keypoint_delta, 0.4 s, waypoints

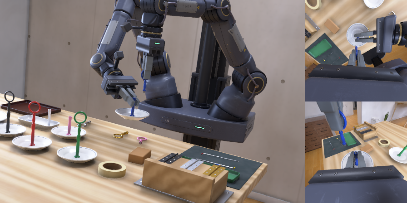R -26 288 1306, 57 38 -73, -79 -1 -62, 9. L 3 198 1313, 0 100 0, -39 0 92, 4. Camera 1223, 3 21 98, 99 -12 0

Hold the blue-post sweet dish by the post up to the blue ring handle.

R508500509495500494509500505 L480503501501500496498500504
